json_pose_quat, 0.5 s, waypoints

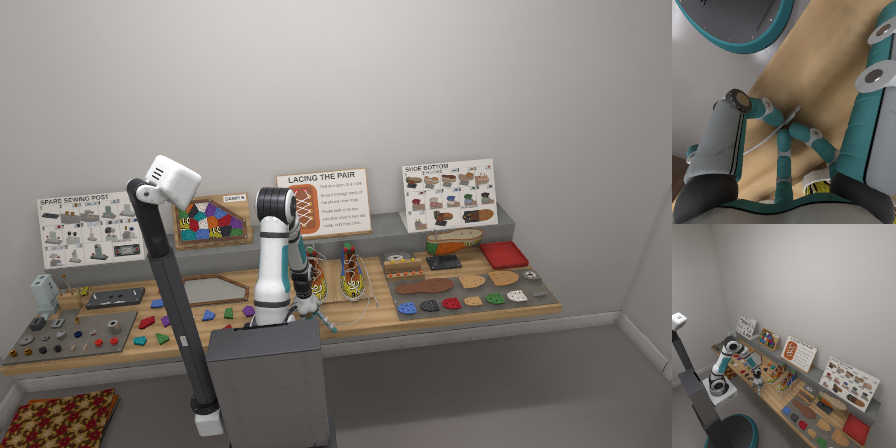R 392 -85 2, -1 0 -100, 97 -25 -1, 13, tips 0 -15 132, 113 -37 129, 8 11 132, -9 12 133, -113 -37 129. Base. Camera -838 -131 1203, 85 -6 -53, -10 -99 -5
{"arm": {"position": [0.392, -0.085, 0.002], "rotation": [0.004, -0.792, -0.611, 0.002], "gripper": 0.013, "thumb": [0.000, -0.015, 0.132], "index": [0.113, -0.037, 0.129], "middle": [0.008, 0.011, 0.132], "ring": [-0.009, 0.012, 0.133], "little": [-0.113, -0.037, 0.129]}, "base": [0.000, 0.000, 0.000]}

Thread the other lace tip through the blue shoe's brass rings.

{"arm": {"position": [0.392, -0.085, -0.003], "gripper": 0.006, "thumb": [0.000, -0.011, 0.133], "index": [0.114, -0.037, 0.128], "middle": [0.006, 0.008, 0.133], "ring": [-0.006, 0.009, 0.133]}}
